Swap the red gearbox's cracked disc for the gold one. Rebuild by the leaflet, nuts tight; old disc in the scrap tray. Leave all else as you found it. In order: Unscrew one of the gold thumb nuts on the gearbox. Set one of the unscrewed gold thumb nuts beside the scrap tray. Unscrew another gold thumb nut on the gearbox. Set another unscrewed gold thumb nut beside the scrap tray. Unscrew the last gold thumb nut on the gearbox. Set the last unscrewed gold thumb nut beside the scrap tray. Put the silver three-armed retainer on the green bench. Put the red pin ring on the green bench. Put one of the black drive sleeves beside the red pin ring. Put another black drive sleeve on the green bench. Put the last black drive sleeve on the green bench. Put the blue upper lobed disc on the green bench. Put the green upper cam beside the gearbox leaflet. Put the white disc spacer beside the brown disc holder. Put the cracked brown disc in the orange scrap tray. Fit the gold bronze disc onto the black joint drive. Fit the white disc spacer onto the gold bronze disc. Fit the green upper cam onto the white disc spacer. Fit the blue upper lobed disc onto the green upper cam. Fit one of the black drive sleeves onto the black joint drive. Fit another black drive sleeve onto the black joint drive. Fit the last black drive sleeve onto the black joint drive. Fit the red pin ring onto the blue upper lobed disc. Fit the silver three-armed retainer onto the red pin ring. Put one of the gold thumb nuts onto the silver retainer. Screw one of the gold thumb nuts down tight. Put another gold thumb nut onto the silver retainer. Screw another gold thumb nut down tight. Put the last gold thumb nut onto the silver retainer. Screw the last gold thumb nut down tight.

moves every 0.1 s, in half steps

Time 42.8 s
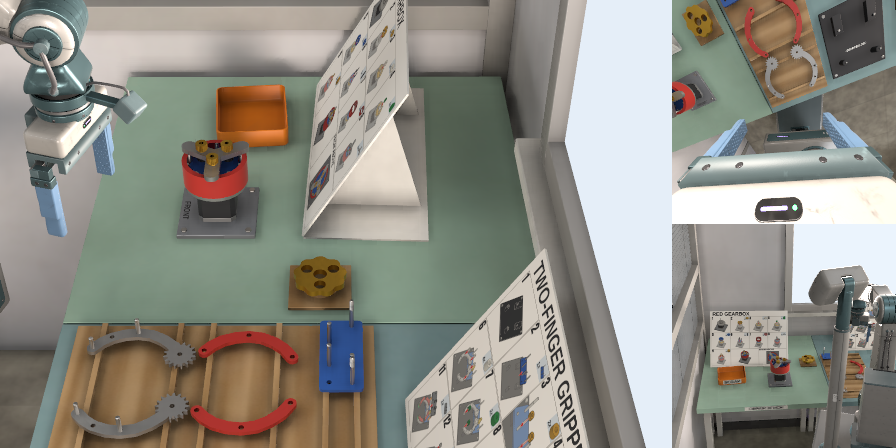C540 R426706506499600500470500405110e340630507

hold
B503500505
B510500519
B520501538
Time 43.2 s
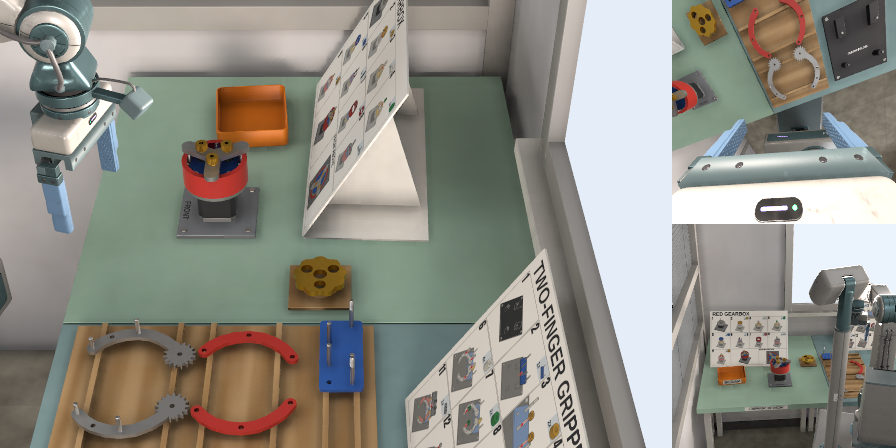C540 R429706509499600500473500404110e342630507

B528501554
R502500504 B533502562
B535502564
B533502560
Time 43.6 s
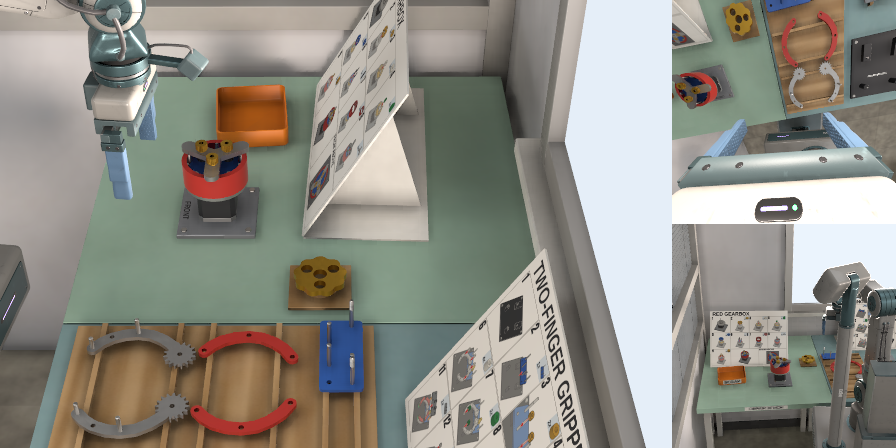C540 R441706526499600500491500400110e355630507

B527501548
R499500498 B518501533
B508500515
R498500496
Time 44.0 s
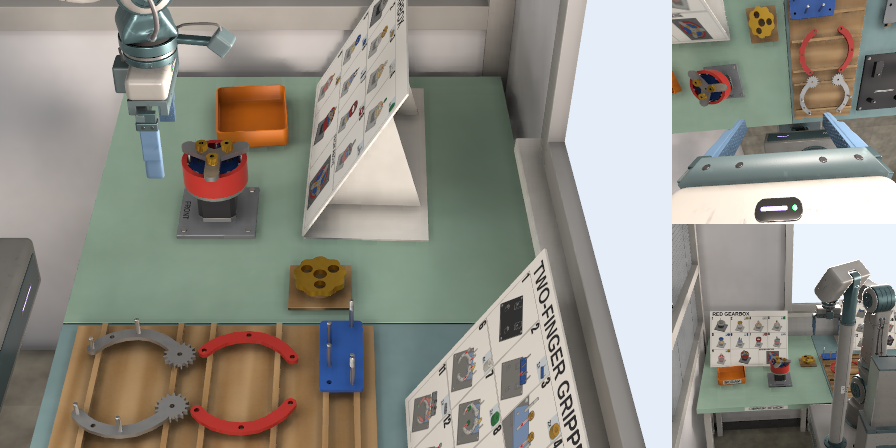C540 R446706534499600499499499400110e364630508

hold
hold
hold
hold
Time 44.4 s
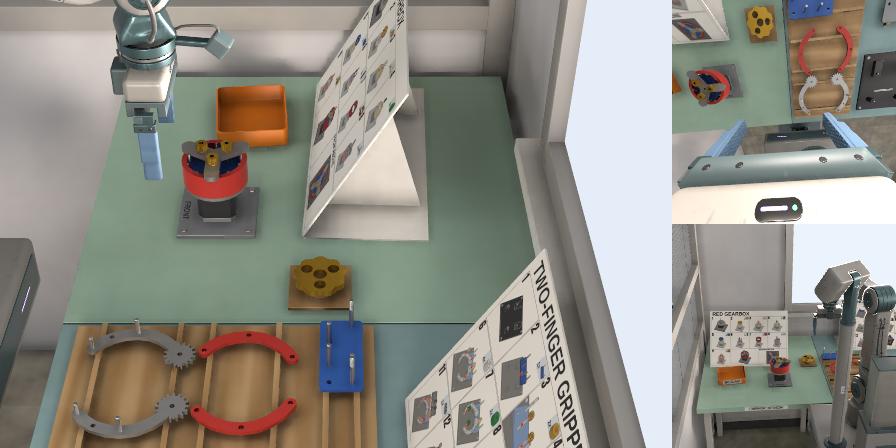C540 R446706533499600500499500400110e363630508

hold
hold
R500502500e503490501
Re505480502
Re505474502
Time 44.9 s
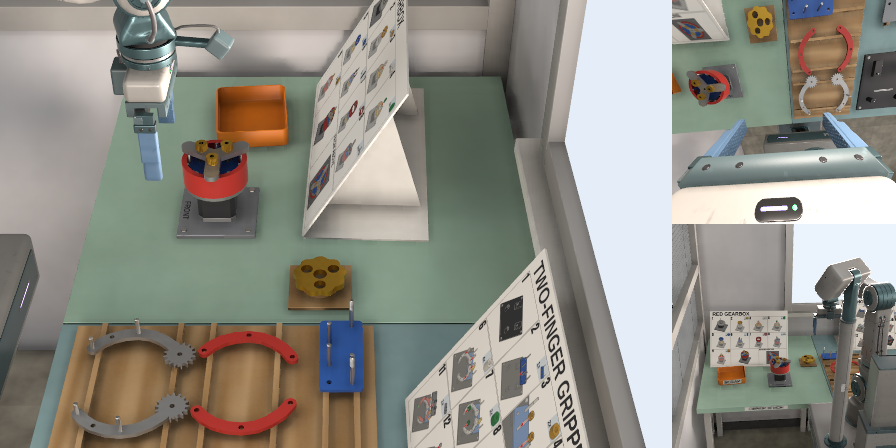C540 R446707533499600500499500400110e364628508

Re508470502
Re508464502
Re511462503
Re514460504
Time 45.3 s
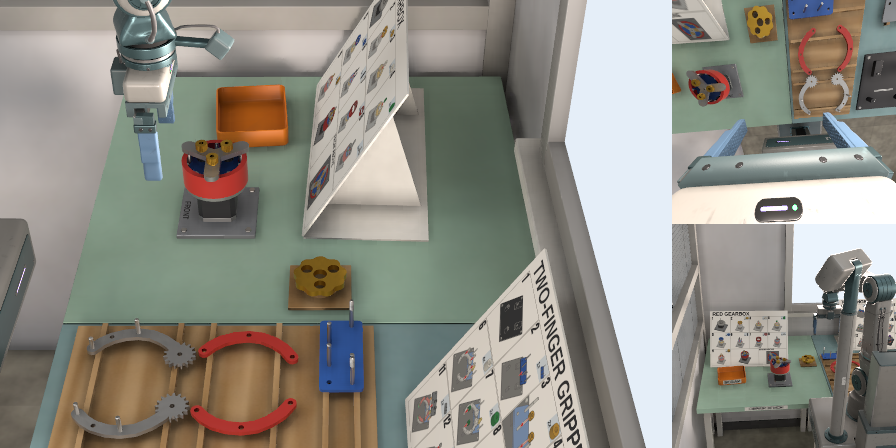C540 R446707533499600500499500400110e366621509

Re514460504
Re514462504
Re514464504
R500498500e514468504
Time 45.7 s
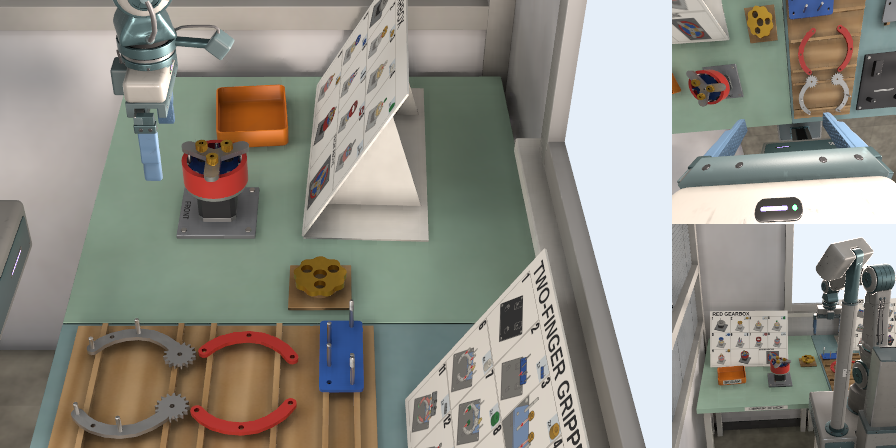C540 R446707533499600500499500400110e369613510

Re511474503
Re508482502
hold
hold
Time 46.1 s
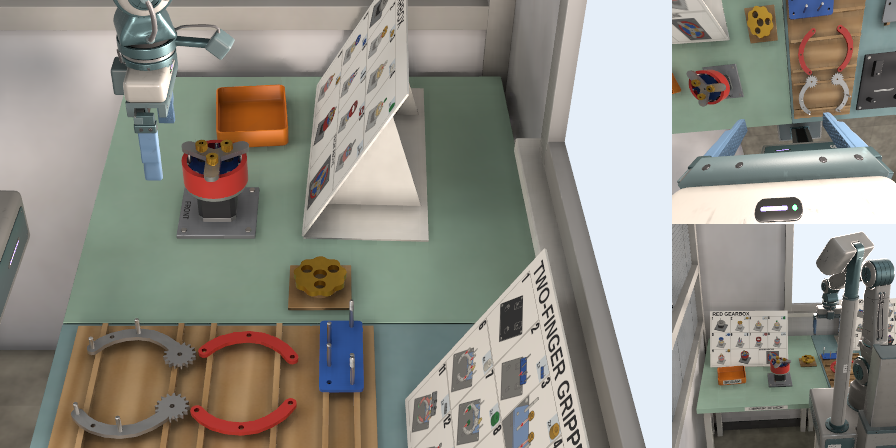C540 R446707533499600500499500400110e371609510

hold
R504500511502516499460
R506502528501534497460
R510506552499562498460
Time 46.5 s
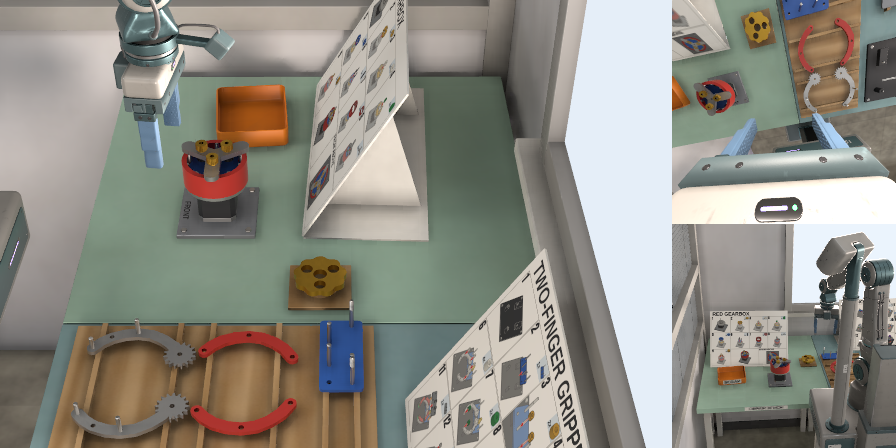C540 R447707537500600500481500402070e371609511

R512508571500586500460
R514512579503598501460
R514512584503602501488
R514512584502604499500
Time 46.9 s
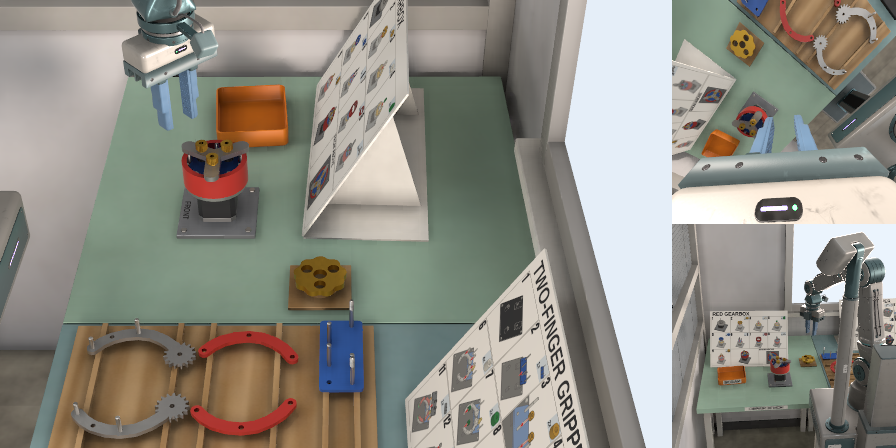C540 R450709554500600500421500439029e379610516

R515512585500606500500
R514510584502606499500
R516512583502604499500
R515520581503604501500
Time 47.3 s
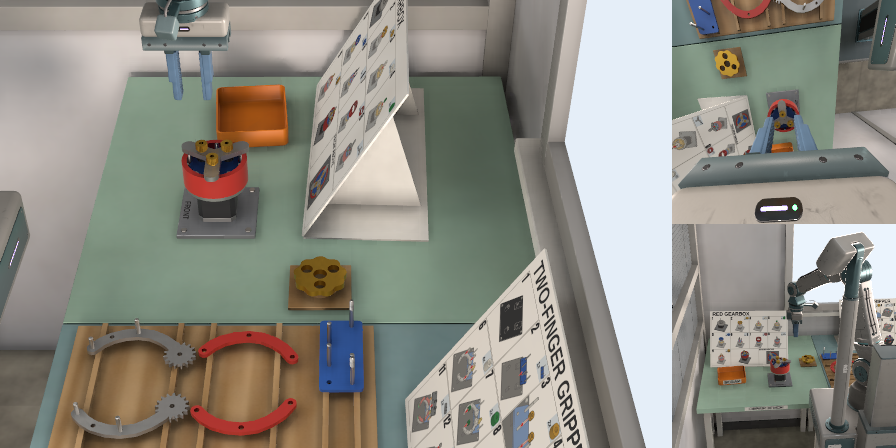C540 R453712572500600499401500512029e387614525

R514530579503600501500
R511540565502580499500
R507548546502558499500
R506556528502536499500
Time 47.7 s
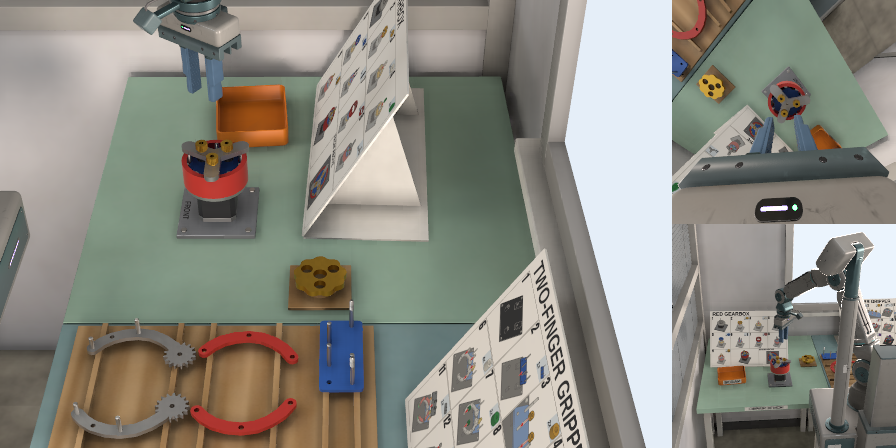C540 R455722585500600500421500561029e394619536

R504560516500522500500e520516537
R502550508500510500500e510512535
R501534502e501510527
R500518500
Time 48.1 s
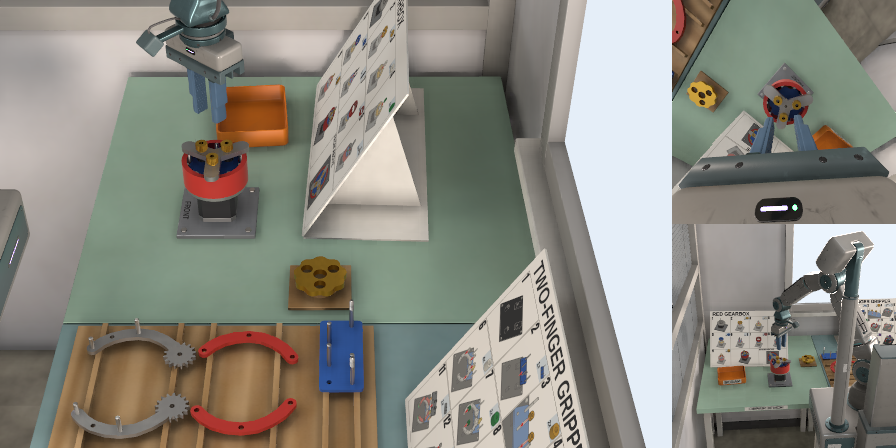C540 R455731586500600500425500566029e397622543

hold
hold
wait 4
R500510496500504500500
R499522489500508500500e499504514
